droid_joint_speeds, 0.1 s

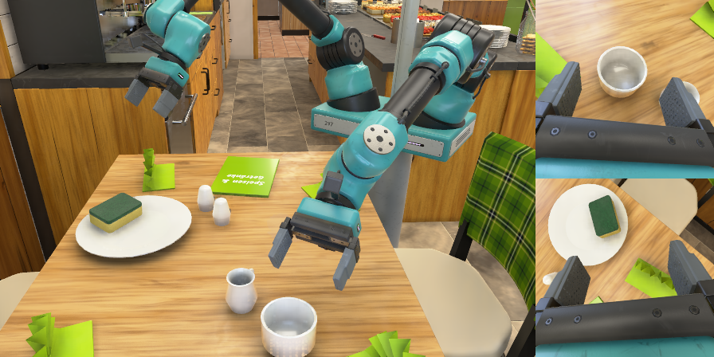R joints 3 42 76 129 -21 32, 818 -262 1006, 71 -7 -70, -5 -100 6, 94. L joints 4 67 44 102 -12 61, 965 265 889, 88 11 -47, 12 -99 -1, 94. Camera 1418 538 1305, -71 -54 -45, -60 80 -1

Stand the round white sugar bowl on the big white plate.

[0.00, 0.00, 0.00, 0.00, 0.00, 0.00, 0.01, 0.00, 0.00, 0.00, 0.00, 0.00, 0.00, 0.00]
